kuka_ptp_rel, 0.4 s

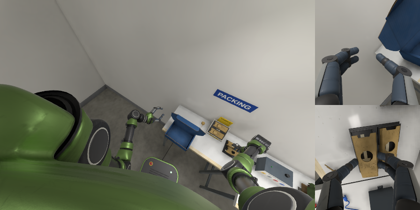R joints 38 21 58 -11 -110 -21, 432 -515 45, 11 -3 -99, 94 -31 12, 43, tips 0 -30 145, 12 29 147, -12 30 147. L joints 17 -14 101 55 -84 -33, 500 139 200, 81 -57 -15, -49 -50 -71, 40, tips 0 29 146, 12 -28 146, -12 -28 146. Torso joints 812. Base. Camera 98 23 964, 50 19 -84, 35 -94 0

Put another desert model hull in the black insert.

R: PTP_REL {A1 -0.28, A2 -0.21, A3 -0.01, A4 -0.05, A5 0.49, A6 0.47}
R: GRIP(27.7)
L: GRIP(40.2)
